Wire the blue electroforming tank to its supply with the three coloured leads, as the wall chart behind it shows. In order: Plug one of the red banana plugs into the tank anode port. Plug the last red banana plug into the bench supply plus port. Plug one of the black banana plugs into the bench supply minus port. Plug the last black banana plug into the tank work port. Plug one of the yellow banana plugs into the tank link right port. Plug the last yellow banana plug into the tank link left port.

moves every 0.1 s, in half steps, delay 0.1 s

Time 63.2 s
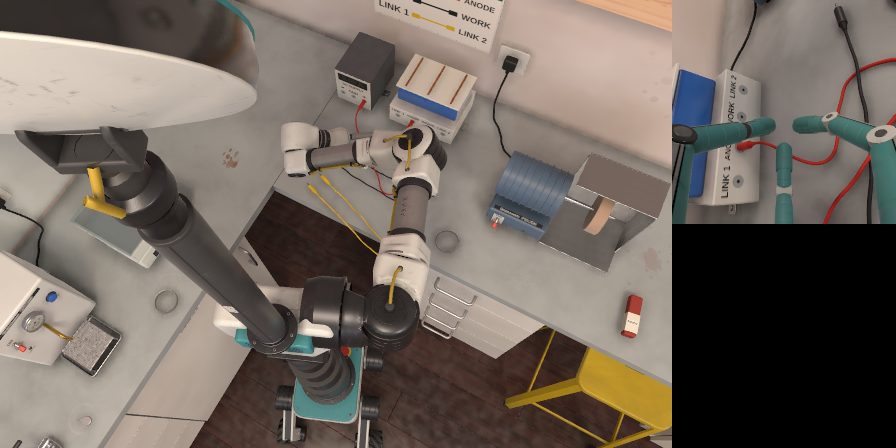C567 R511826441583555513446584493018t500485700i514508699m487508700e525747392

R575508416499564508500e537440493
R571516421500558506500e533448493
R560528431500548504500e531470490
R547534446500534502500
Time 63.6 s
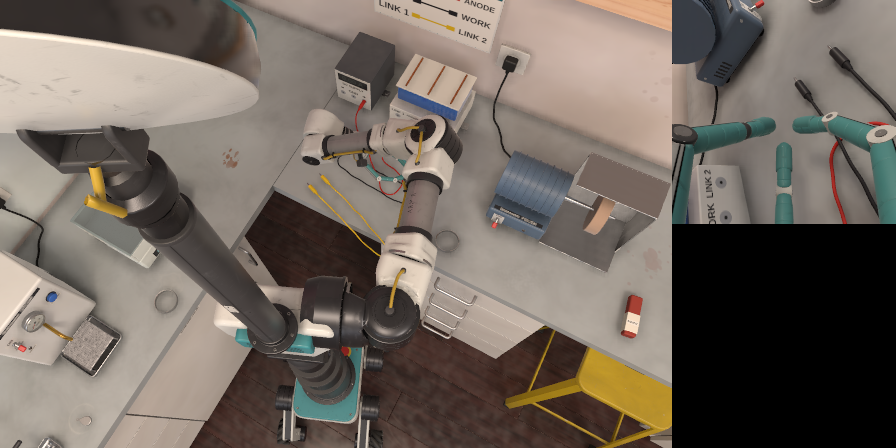C567 R525828424579558481443581514018t500485700i514508699m487508700e531737391

R533534459500522502500
R520528474500512502500
hold
hold
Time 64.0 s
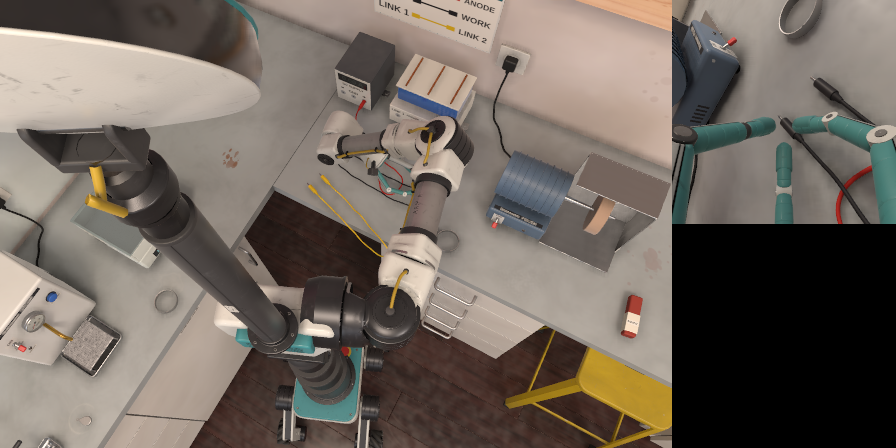C567 R532834415574560468445580524018t500485700i514508699m487508700e536738390

R498498498
hold
hold
R510508501500502500500
R522518502
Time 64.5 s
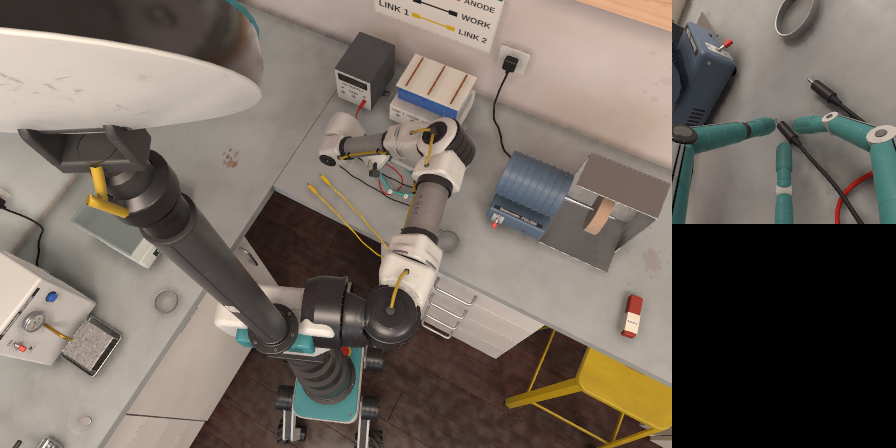C567 R533835414573560468445580524018t500485700i514508699m487508700e537738389

R528526502
R524526502
R514522499502500500500
R506516496
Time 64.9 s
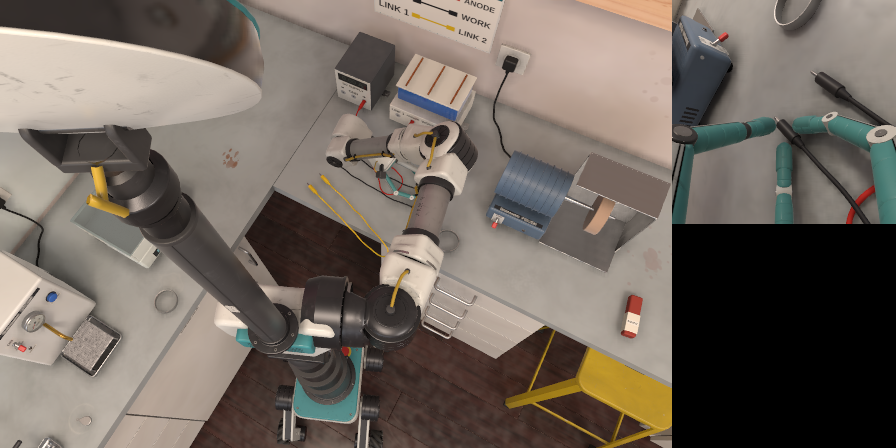C567 R537840415573560467445580524018t500485700i514508699m487508700e538741389

hold
hold
hold
Ri490496500m509496500
Ri490497502m511497501
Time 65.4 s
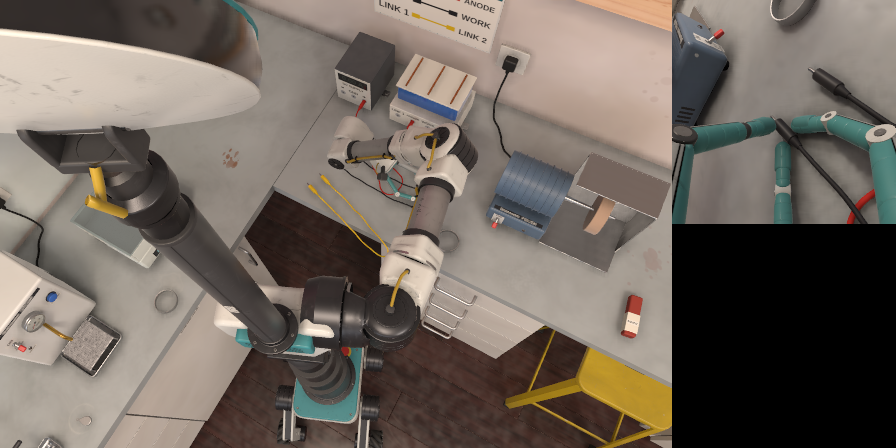C567 R538842415573560468445580525017t500485700i514506699m487506699e539742388

Ri490498502m510498502
Ri487499500m514498499
R498500498i482499496m518498495
Ri479500493m519500493
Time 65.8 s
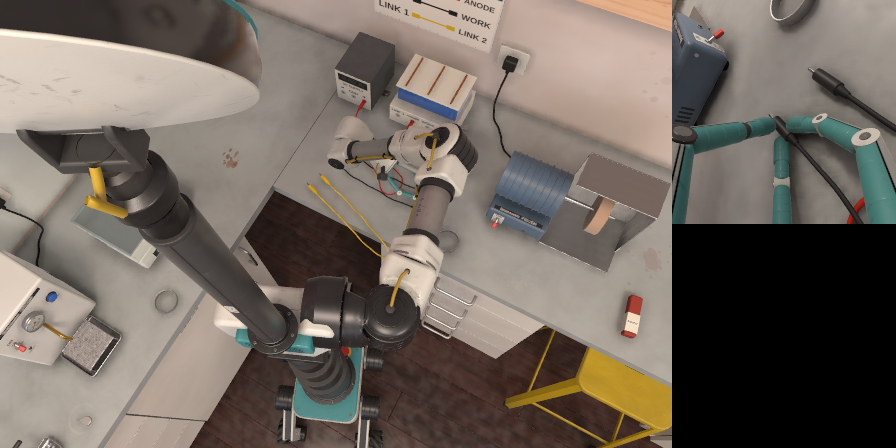C567 R538842415573560468445580525011t500485700i510503703m490503703e539742388

hold
hold
hold
R496476500
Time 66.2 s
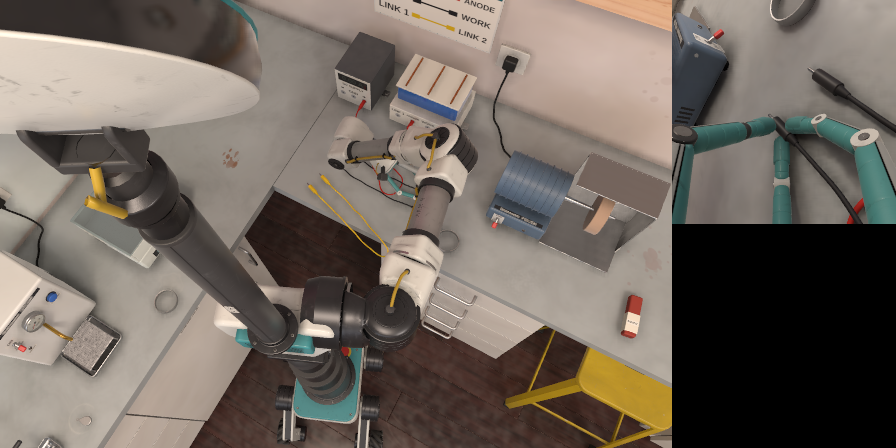C567 R538842415573560467445580525011t500485700i509503703m490503702e539742388

R492450505500494500500
R474424520500482500500e494452505
R453418534500470498500e473448512
R429436554500458498500e453458516
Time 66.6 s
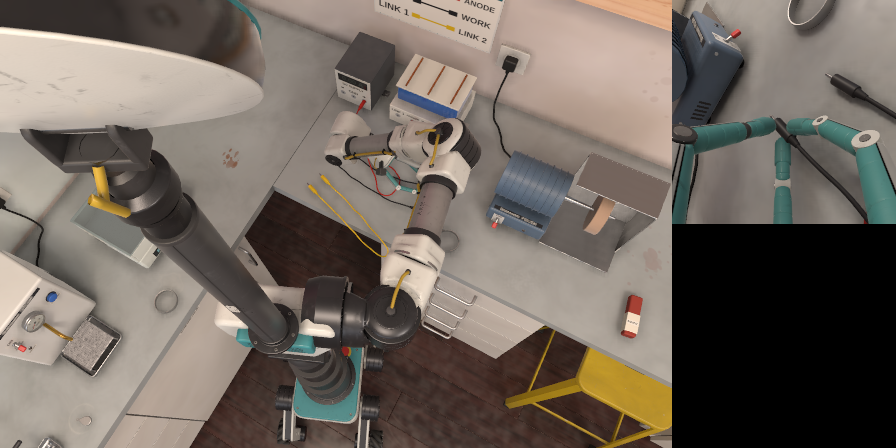C567 R536833418575560472444580521012t500485700i509505703m490505703e539738388

R414458569500452498500e434478521
R408482577500448500500e428494522
R407492581500448500500e426498520
R407498581500448500500
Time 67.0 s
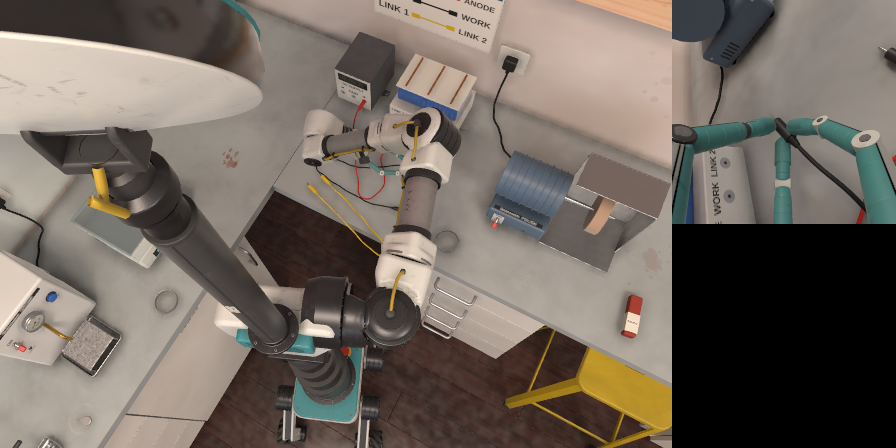C567 R523826430580560492441580506012t500485700i509505703m490505703e528732392

R409498581500448500500
R409500581500446500500
R411500581500446500500
R411500581502446500500e449498506
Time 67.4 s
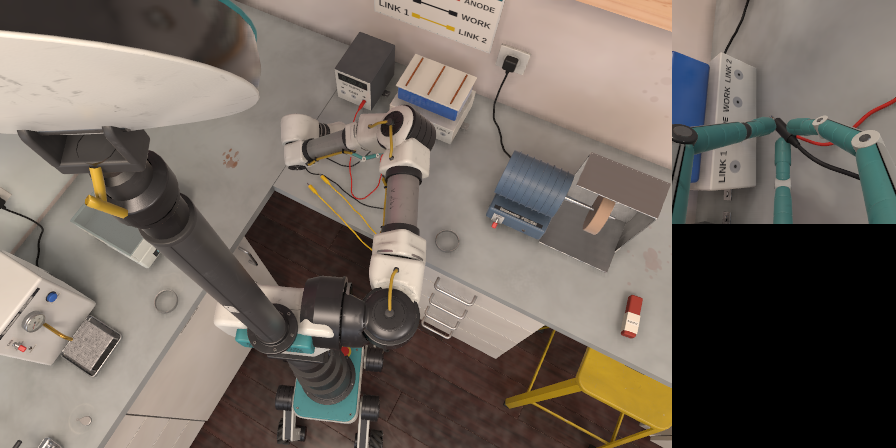C567 R505826449578560521443580484012t500485700i509505703m490505703e516733394

R411498583502448500500
R411498583502448500500e474522502
R411498583502446500500e492542501
R415500581500446502500e498544502
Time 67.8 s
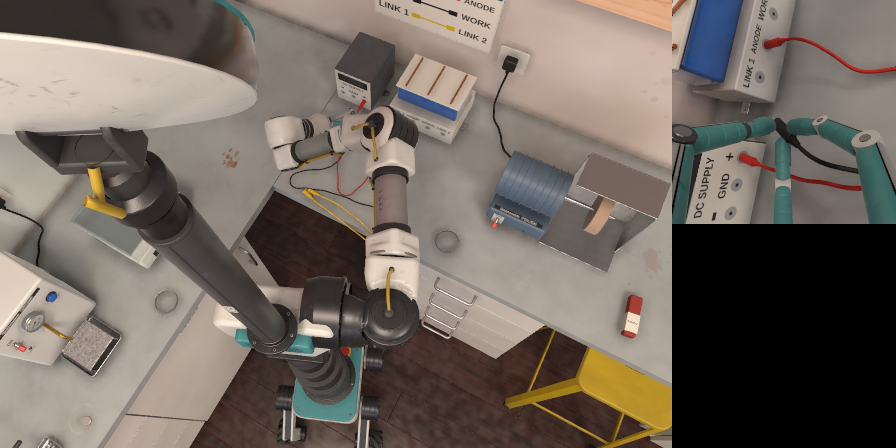C567 R490826464569559542450581469012t500485700i509505703m490505703e507733395

R419500584502448502500e502540498
R431508581502450502500e506544498
R450518576502456500500e506538496
R477526560502466500500e516542495
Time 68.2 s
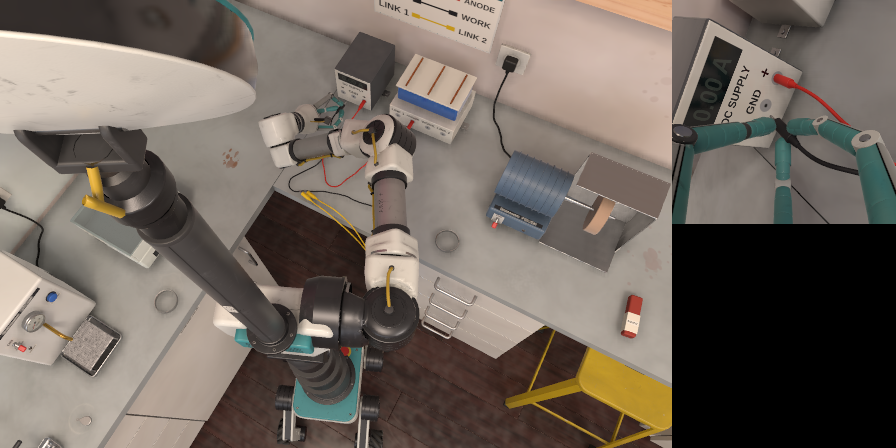C567 R473828482550560563463580453012t500485700i509505703m490505703e507741395

R496526544502476500500e520544496
R506520523e520536496
Re512518497
hold
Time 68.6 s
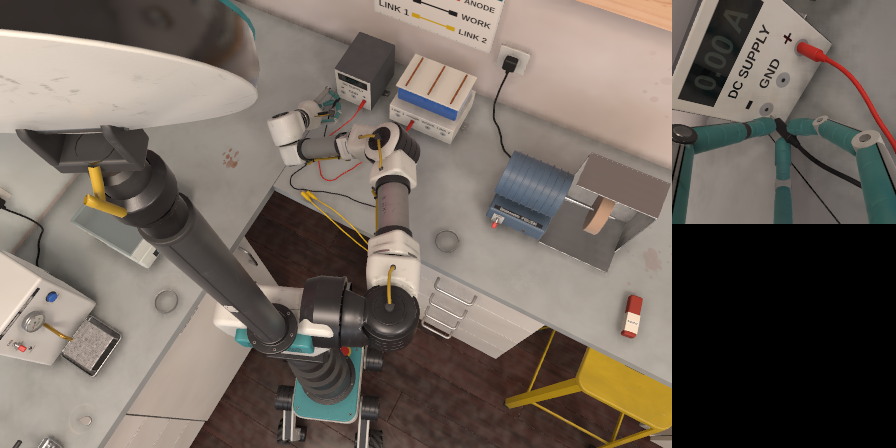C567 R471832490541559569470580448012t500485700i509505703m490505703e509748394

R498498498
hold
hold
hold
R500500502
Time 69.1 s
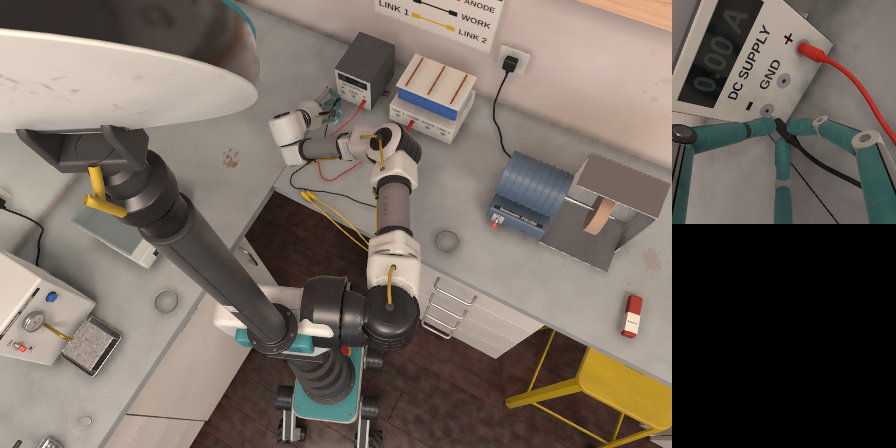C567 R471832490541559569470580449012t500485700i509505703m490505703e510748394

R502500506500502500500
R503500508
R501500508
R504498506
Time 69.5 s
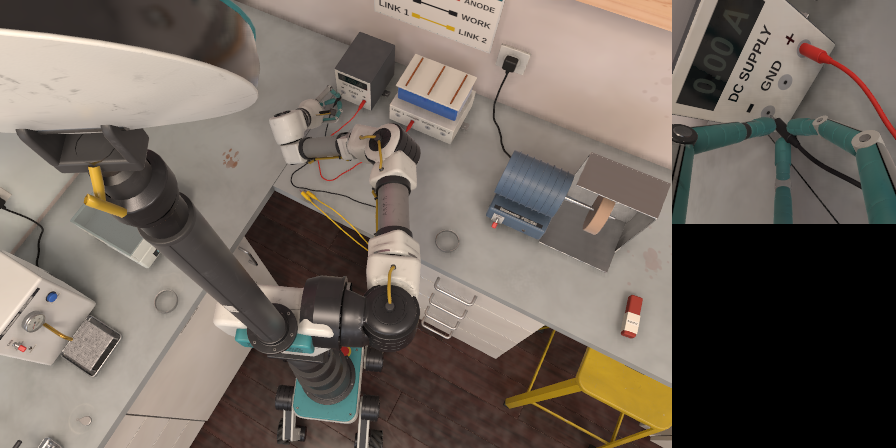C567 R472833492541559569470580449012t500485700i509505703m490505703e509749394

R504498506
R504498506
R504498506
R504496506
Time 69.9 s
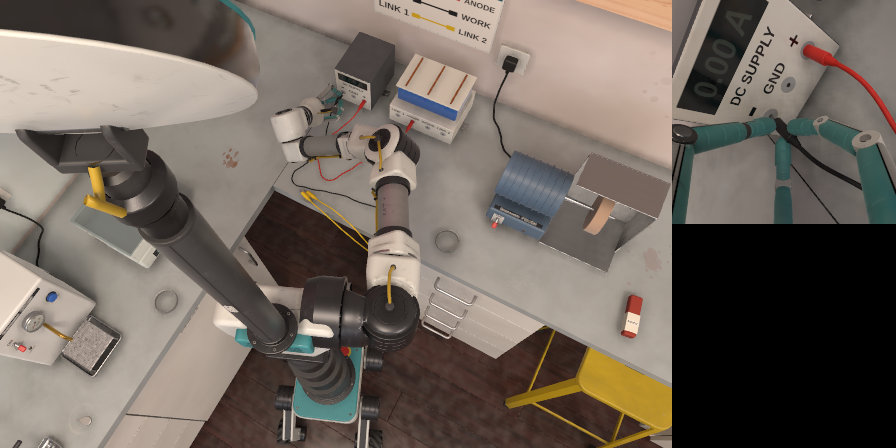C567 R473833493541560569470580449012t500485700i509505703m490505703e509749394

R505494506
R505494508
R507494509
R507496511
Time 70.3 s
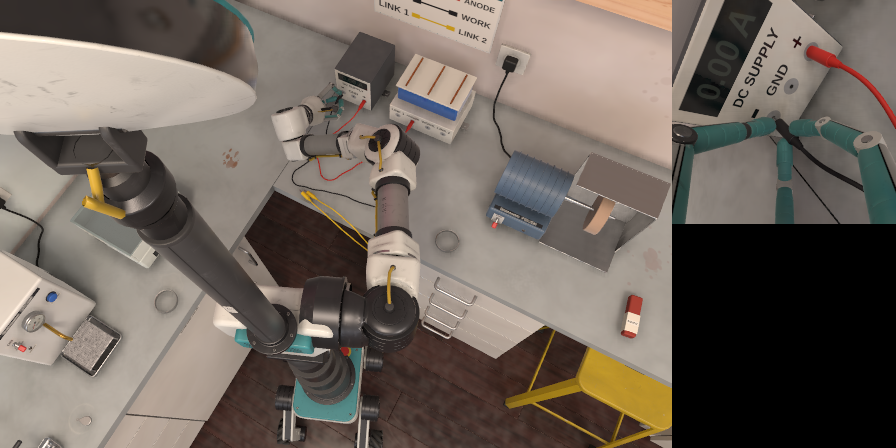C567 R473833494541560569470580449013t500485700i509508703m490507703e509749394

R509496511
hold
hold
R505496506
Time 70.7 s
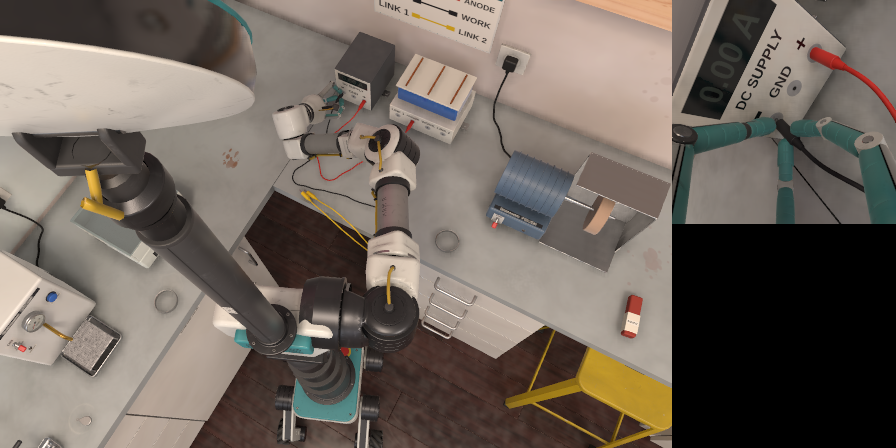C567 R474832495541560569470580448014t500485700i509508703m490508703e509749394

hold
R505494506
R507496509
R507496509
R507496509
R507496509
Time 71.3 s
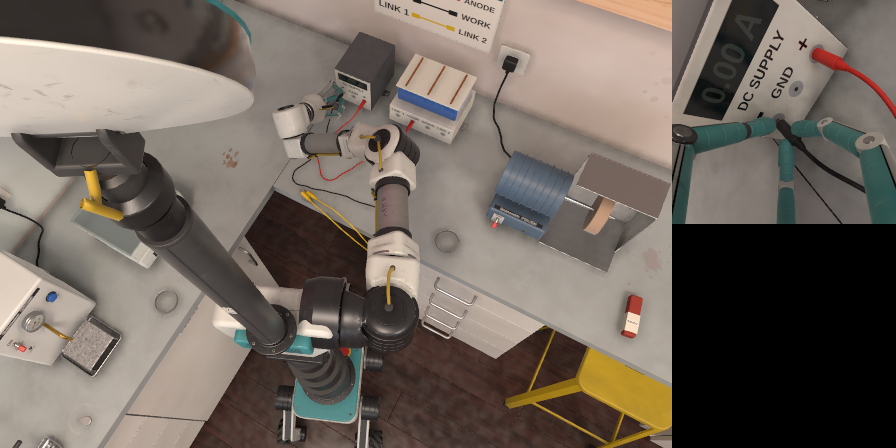C567 R474832495541560569470580448015t500485700i509509703m490508703e509749394

hold
hold
R506498504i497495497m503496497
R504498502i499498499m501498499
R502498498t500499500i500501500m500501500
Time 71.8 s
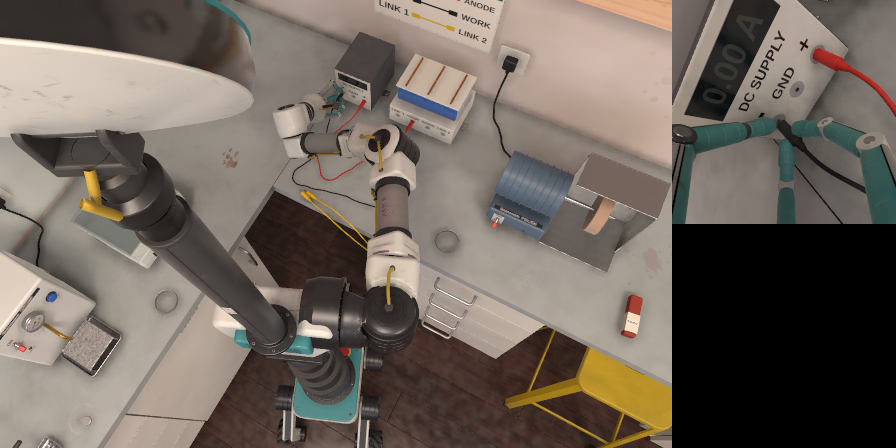C567 R474832496541560569470580448015t500485700i510509703m490508702e509749394

R495500492502500498500t500498500i501504501m499503501
R491504485508500495500t500497500i502504501m499504501e498524496
R487512483515500491500t500497500i502503500m498504500e495544492
R486516481521498488500t500496500i505503499m496504499e489552491
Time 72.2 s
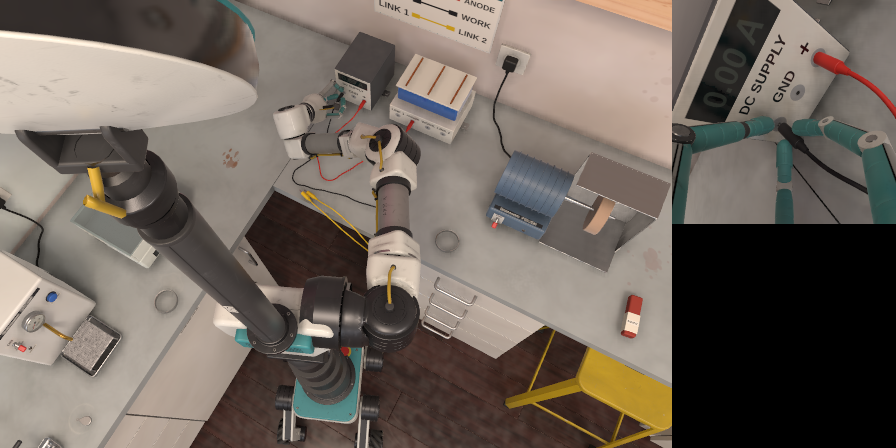C567 R474832495542558570470581450018t500482700i511510703m488508703e510750394

R487514481523498486500t500498500i505501498m495502498e487556489
R488514479525498486500t500501500i502498498m498499498e487560487
R487514481523498488500t500504499i500497498m501497498e483554487
R491510487517498491500t500504500i499497499e485536491
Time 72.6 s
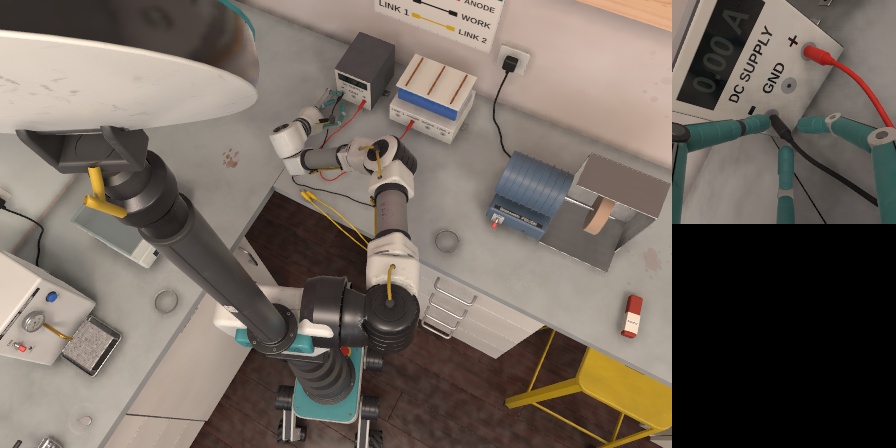C567 R473834492545545577477589461027t500480700i516511701m484511701e508760392

Rt500503500
Ri499499500m501499500
R498498498
hold
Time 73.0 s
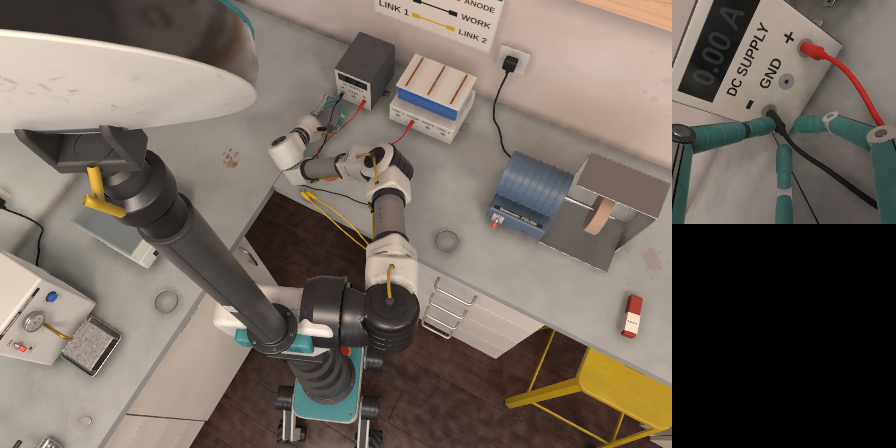C567 R472835491546538580481593468020t500484700i514508700m486509699e506764391

Rt500503500i497498500m502499500
Rt500505500i495497500m504497500
Rt500505500i495497500m504497500
Rt500501500i495497500m504497500
Ri495497500m504498500
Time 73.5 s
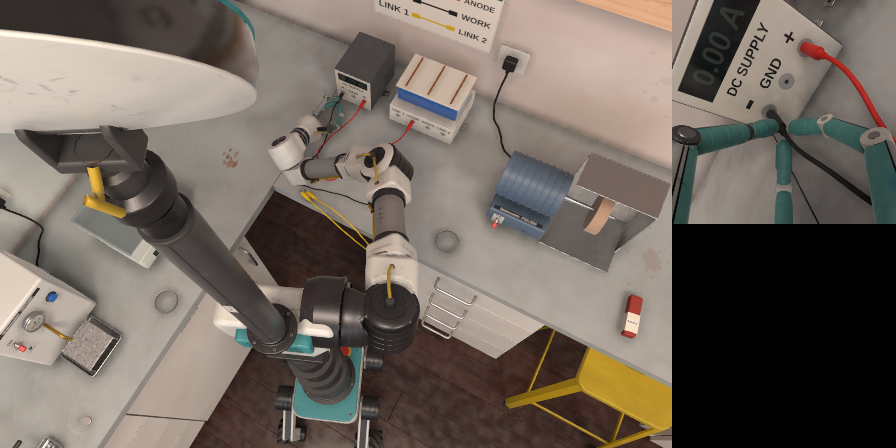C567 R472835491546538581481593468012t500487700i510506700m489506700e506764391

Ri495497500m505498500
Ri499500499m505498500
Rt500502500i497498499m501500500
Rt500509497i488493495m509495496
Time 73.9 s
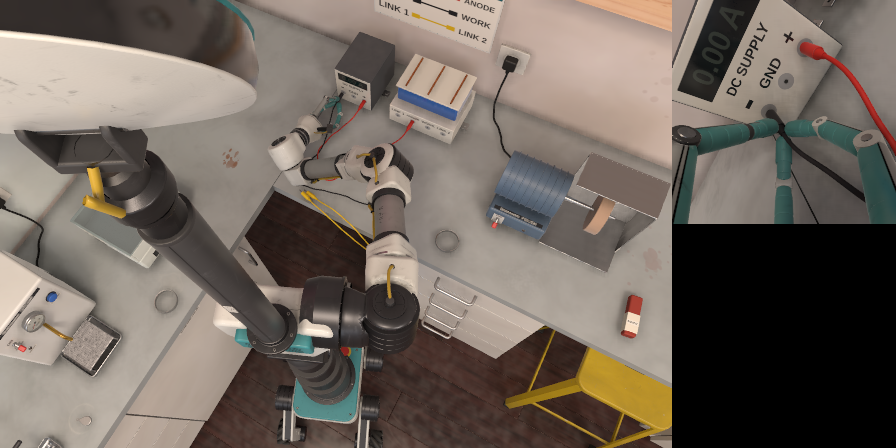C567 R472835491546538581481593467006t500487700i507504701m494504700e506764391

Rt500515495i481489492m516491492
Rt500514495i480489491m518490492
R498496498m517490492
R500494500t500514495i480488490m518490491
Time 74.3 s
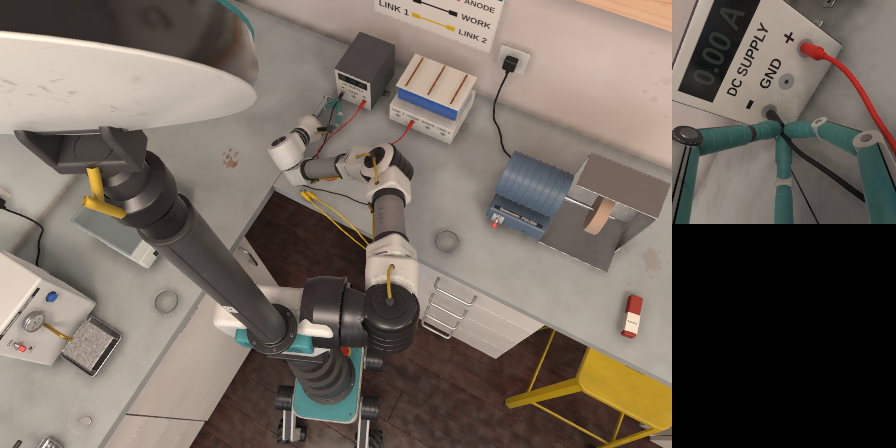C567 R472835491546538581481593468002t500490699i505503700m494503700e506764391

R502492502t500513495i481489491m517490492
R504494506
R505496508t500514495i479488490m520489491
R509496513t500516494i477486488m522487489
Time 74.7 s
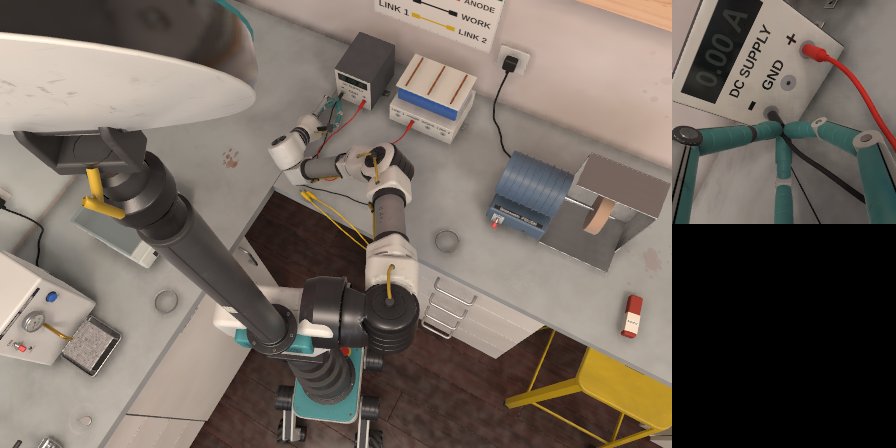C567 R472835491546538581481593467002t500491698i505504700m494503700e507764391

R511496515t500517493i474484486m524486487
R515496517t500517493
R517496517i475484487
R516496519
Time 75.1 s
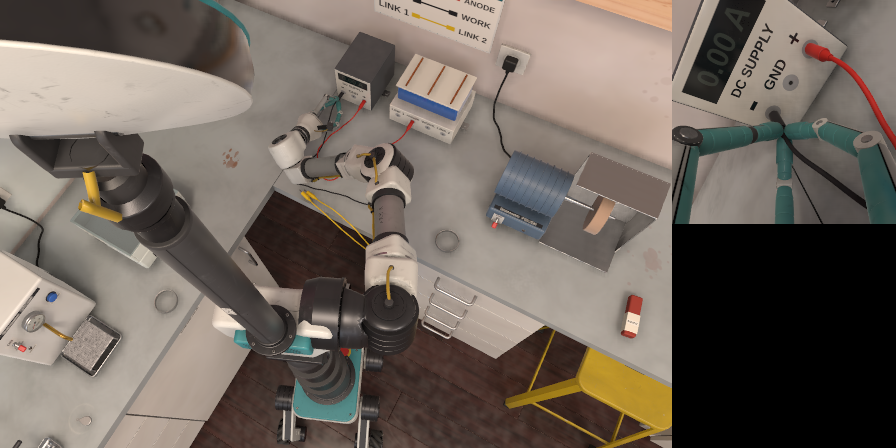C567 R472834492545538581481593467001t500492697i505505700m494504699e507763391

R516496519
hold
hold
R505498506
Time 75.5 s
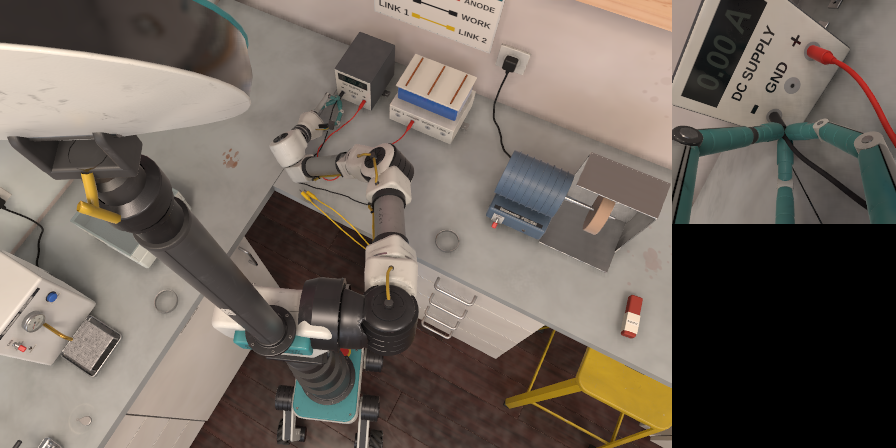C567 R473834493545538581481592467002t500493697i504505700m494505699e507763391

R500498500
R496498496
R493496493
R493496493
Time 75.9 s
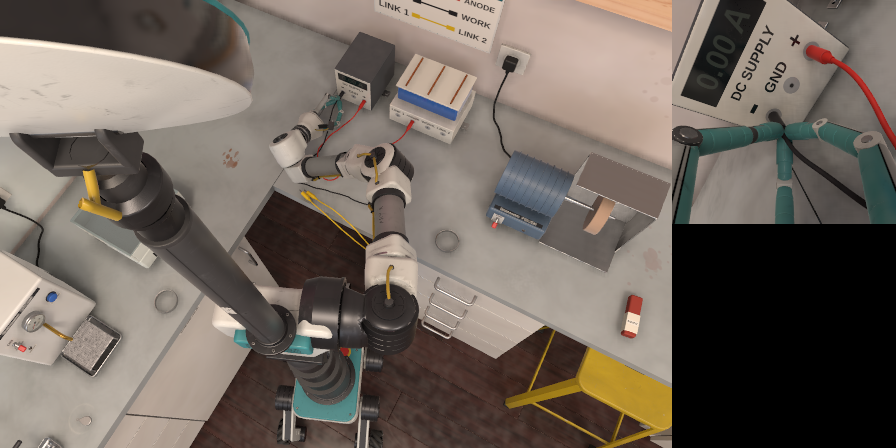C567 R473834493546538581481593467002t500492697i505505700m494504699e507764391

hold
Rt500510497i482488491m518490492
hold
Rt500513496i480487490m520488491
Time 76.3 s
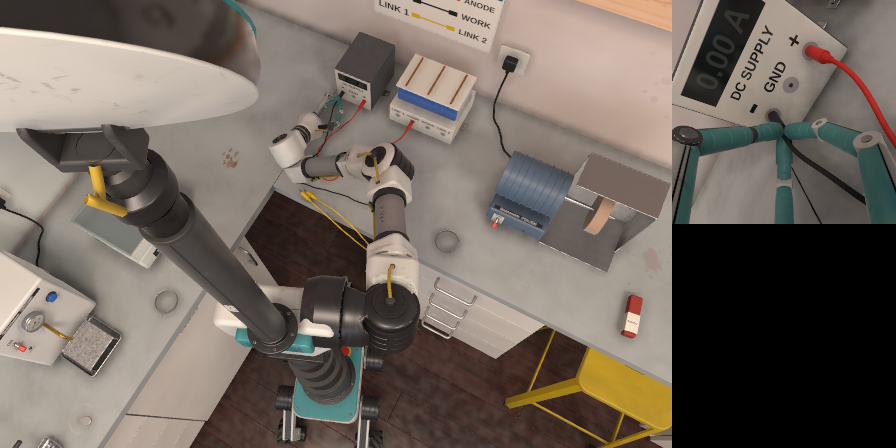C567 R472834493546538580481593467001t500492698i505504700m494504699e507764391

Rt500514495i479487489m521488490
Rt500509497i485491493m514492493
Rt500500499i498498498m502499498
Rt500494502i507503500m494504500
Rt500493501i509504499m492504500
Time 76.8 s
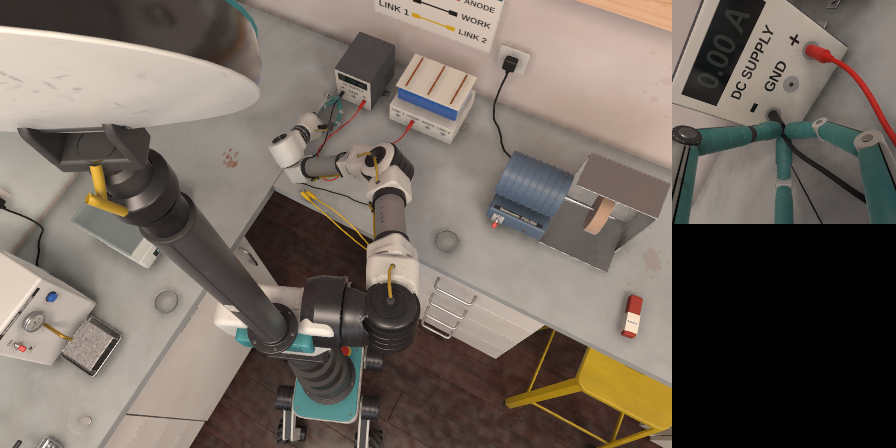C567 R472834493546538580481593467004t500490698i506504700m493504699e506764391

Rt500494502i508504500m493504501
Rt500498500i503502500
Rm500501500
R500494498i499499500m501500500
R496474494496500502500
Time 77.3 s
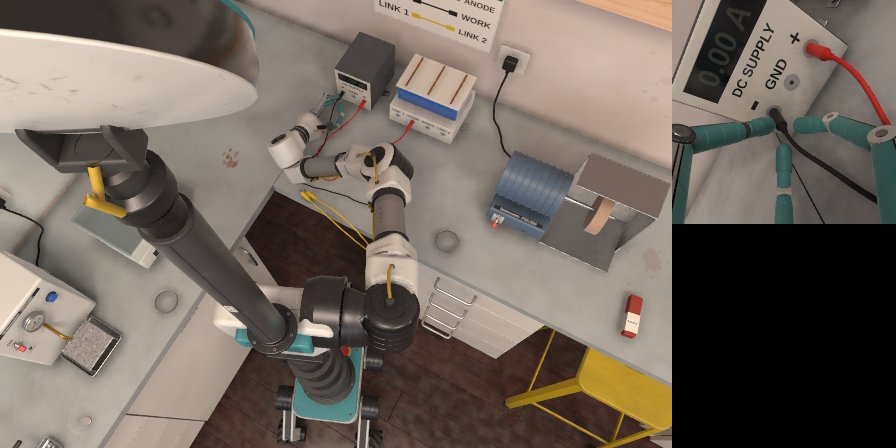C567 R472834492546538581481593467019t500484700i514508699m486508700e506764391

R491454483492502503500
R481440462487514507500
R475444438485526509500
R485462414487538507500e474490504
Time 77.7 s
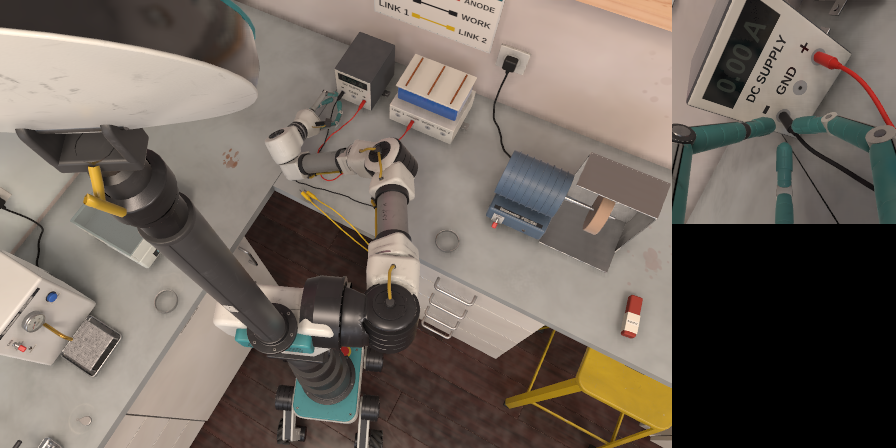C567 R471830491546541579479591465018t500484699i513507699m487508700e509759392

R504480400492546505500e476502500
R523494391494550505500
R533500392494550505500
R539502393494550504500e500508498
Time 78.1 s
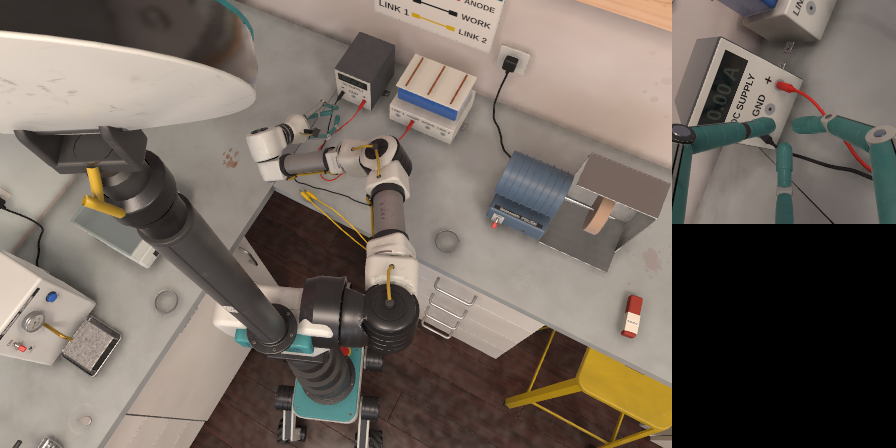C567 R472824472562549561464587466018t500484699i513507699m487508700e506759392

R539502393496550504500e493470507
R537500393498552504500e487432515
R539500393498552504500e487418515
R541500391496552506500e495424512
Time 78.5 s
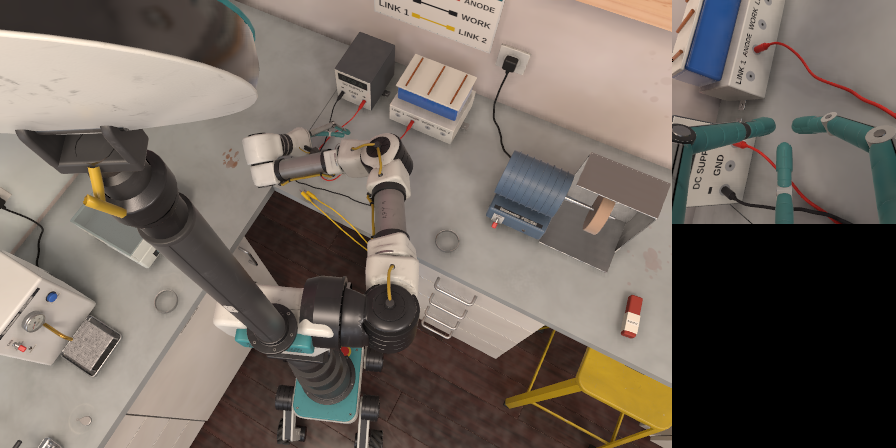C567 R480825451575553539452585476018t500484699i513507699m487508700e506755393

R543500393496552506500e507440507
R543502393497552508500e514446505
R543504393498552506500e512438503
R543506393498552506500e512430501
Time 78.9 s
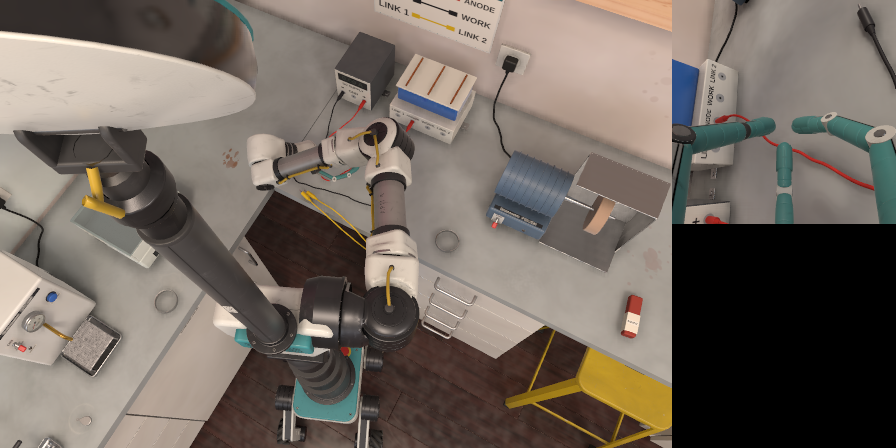C567 R488826431581557514444582491018t500484699i513507699m487508700e507743395

R541512395498548506500
R536524407500542506500
R533534420500534504500
R525536440500524502500e490474501
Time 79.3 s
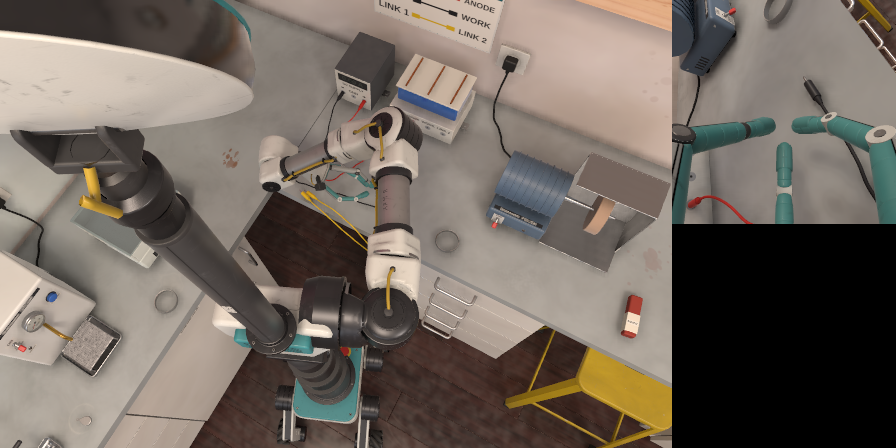C567 R495829411580560491441580507018t500484699i513507699m487508700e511735395

R516532457500514500500
R504516476
hold
R500502496
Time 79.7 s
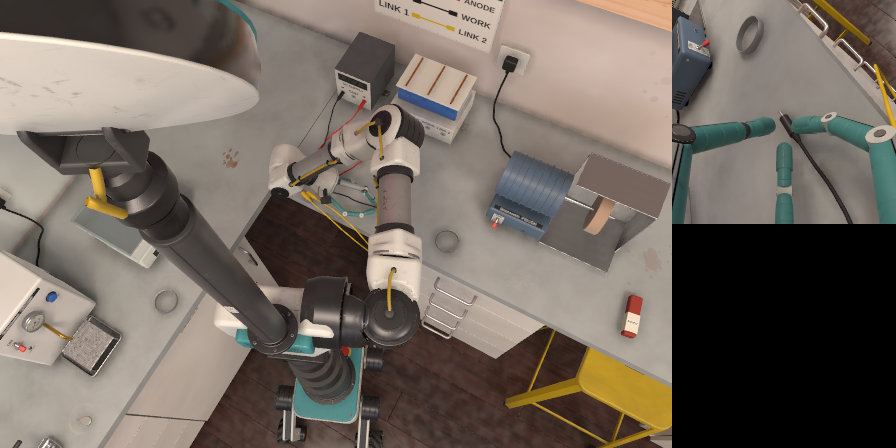C567 R499835402578560483441580513018t500484699i513507699m487508700e510732395

hold
R500498498500502500500
hold
hold
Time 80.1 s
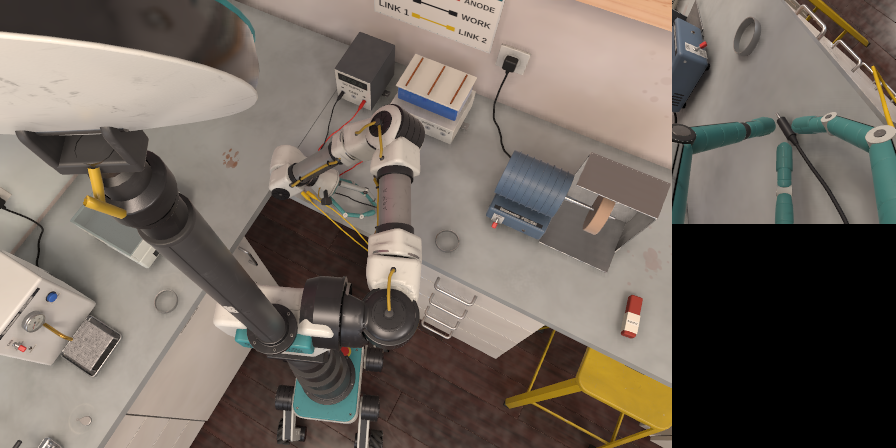C567 R499835401578560482441580514018t500484699i513507699m487508700e511732395

R504504500500506500500
R512510505500512500500
R519516508500518500500
R523516508500520500500
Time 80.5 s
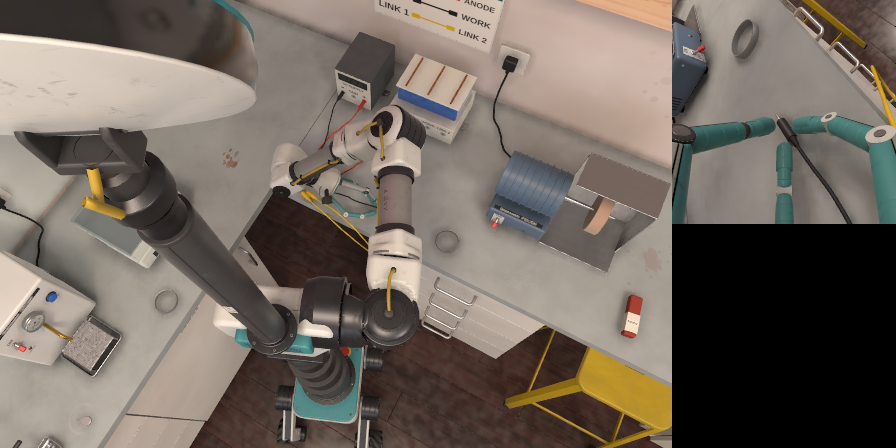C567 R500836402577560479442580516018t500484699i513507699m487508700e512733395

R522518506500518500500
R518520503500514498500
R510520501
R504516498
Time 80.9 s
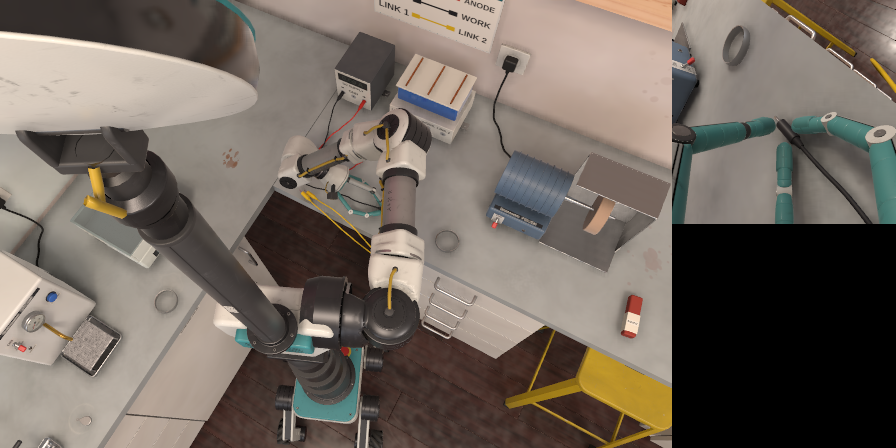C567 R504840402574560471444580522018t500484699i513507699m487508700e514736395

R500508498500500500500
hold
Rm499502500
Ri500502500
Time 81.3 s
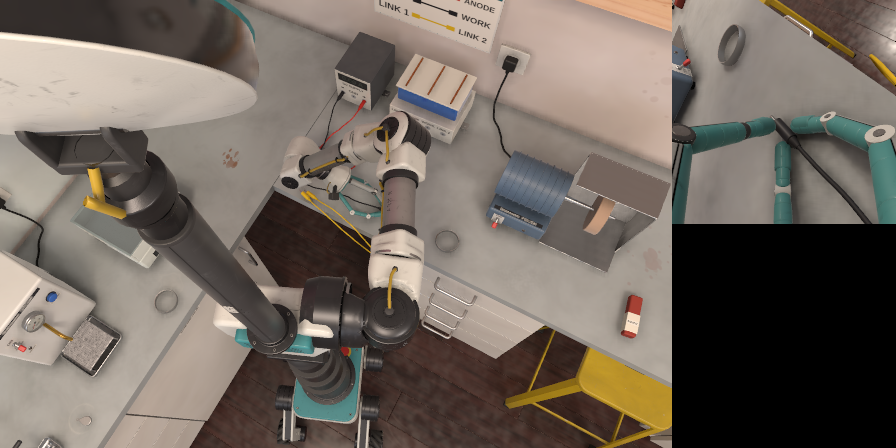C567 R505842403574560470445580523017t500484699i513506699m487506699e514738395

Ri500502501m499503501
Ri490496501m509497501
Ri490498502m510497502
Ri490498502m510498502
Ri484498498m515498499
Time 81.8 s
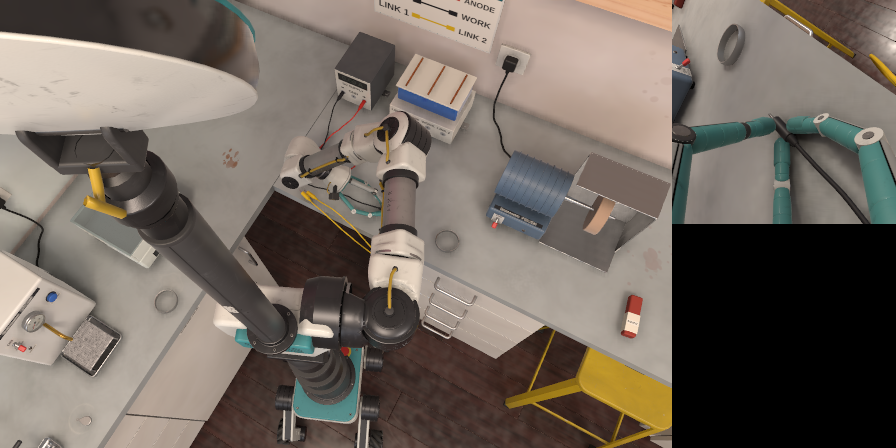C567 R505842403574560470444580523012t500484699i510503702m490503702e514738395

Ri481499495m519499495
Ri481502493m519501493
hold
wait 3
R502476498500498500500
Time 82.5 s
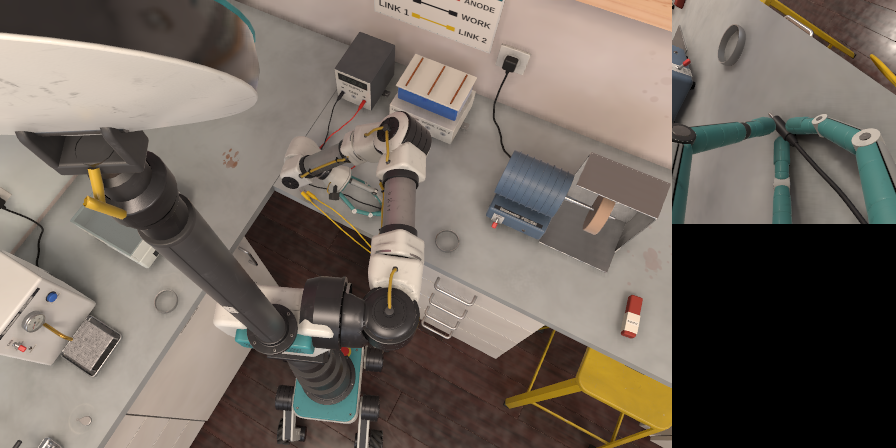C567 R505842403574560470445580522011t500484699i509503702m490503702e514738395

R510454501500494500500
R533440511500480500500
R557440521500466500500e547438490
R566452533500452500500e545436488
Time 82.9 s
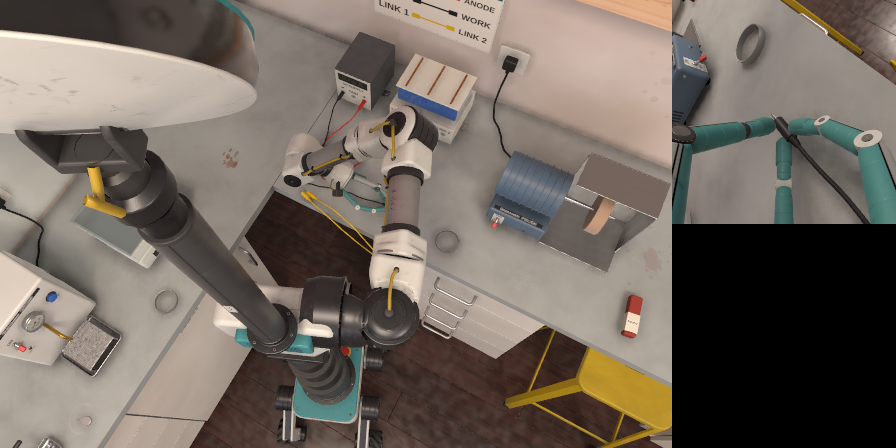C567 R509835404576560475443580518013t500484699i509506702m490505703e518733394

R560464547500446500500
R550474556500444500500
R543480560500442500500
R539484561500442500500
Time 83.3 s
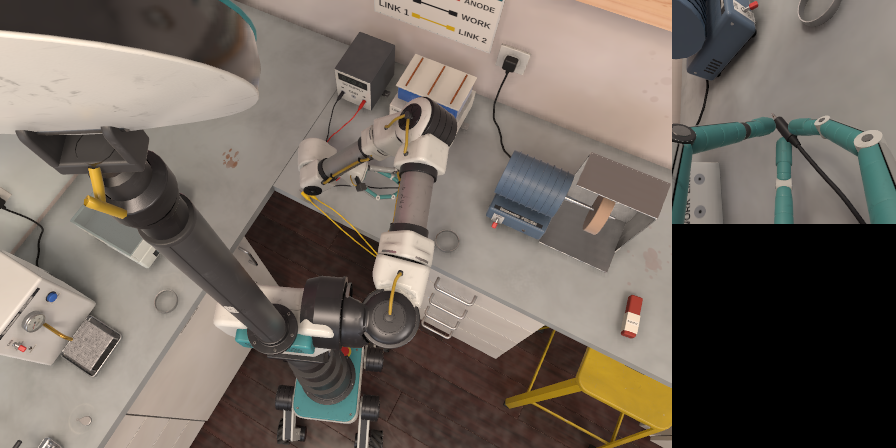C567 R520828415580560501440580498013t500484699i509506702m490505703e525723392

R537486561500442500500e554480480
R531492559500442500500e572502476
R527494558502442500500e591522469
R524498556502442500500e601534462
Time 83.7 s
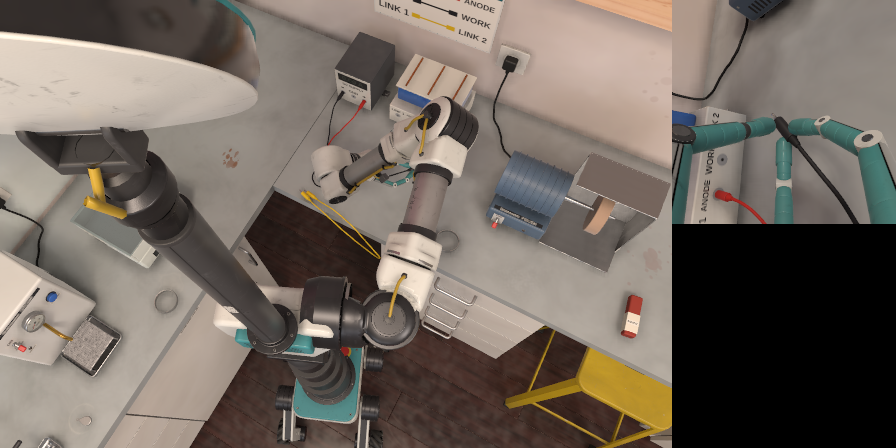C567 R527827428574561529444579477013t500484699i509506702m490505703e535719389

R524498556502442500500e602540454
R522502556502442500500e605538446
R521502558502442500500e603540438
R523510558502446500500e600546434
